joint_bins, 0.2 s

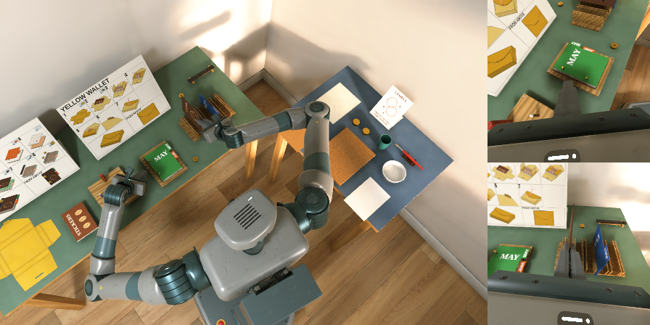R joints 71 41 -88 122 18 -70 -95, 683 -110 147, 79 22 -57, 19 -98 -10, 2. L joints 24 41 -24 121 -126 77 -1, 599 206 81, 47 -45 -76, -69 -72 0, 0. Torso joints 695. Base. Camera -106 152 1628, 33 -21 -92, -48 -88 3

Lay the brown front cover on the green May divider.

116 129 137 129 124 143 146 1 128 128 128 128 128 128 128 0 128 128 128 128
